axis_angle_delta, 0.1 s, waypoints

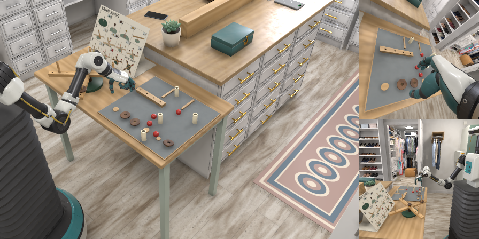R 485 -366 981, 0 -1 -100, 68 -73 1, 72, tips 15 3 124, 24 91 126, 6 90 125, -10 41 66, -21 39 59. Base. Camera -628 -1217 2088, 66 32 -69, 45 -89 2

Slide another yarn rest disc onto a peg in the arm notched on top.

position: 0.0 -0.1 0.0; rotation: 0.88 0.42 -0.24 0.1; gripper: 7.3; thumb: 0.0 0.0 0.0; index: 0.0 0.0 0.0; middle: 0.0 0.0 0.0; ring: 0.0 0.1 -0.1; little: 0.1 0.0 -0.1
base: 0.0 0.0 0.0
